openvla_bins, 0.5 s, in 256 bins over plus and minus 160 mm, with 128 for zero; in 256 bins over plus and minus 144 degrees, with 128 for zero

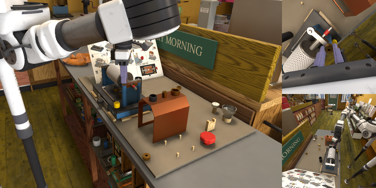R -65 -60 816, -1 89 46, -5 46 -89, 22. Base. Camera 494, 2 -89 -46

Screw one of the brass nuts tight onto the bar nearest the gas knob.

129 128 128 128 119 123 42 128 128 128
